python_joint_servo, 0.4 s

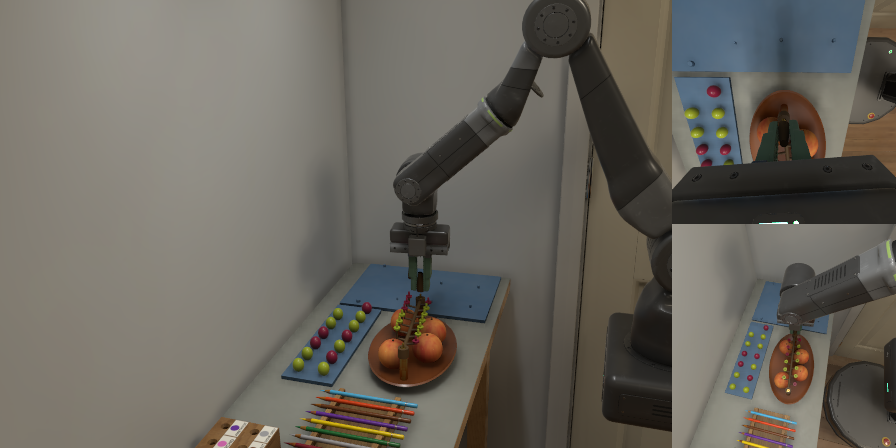R joints -3 38 94 0 48 87, 524 -39 105, 0 0 -100, -99 -11 0, 14. Torso joints 457. Camera 183 1209 703, 36 -87 -34, -93 -37 -5
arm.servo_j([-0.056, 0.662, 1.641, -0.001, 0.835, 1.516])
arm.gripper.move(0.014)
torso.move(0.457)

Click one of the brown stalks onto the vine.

arm.servo_j([-0.058, 0.679, 1.648, -0.001, 0.812, 1.518])
arm.gripper.move(0.000)
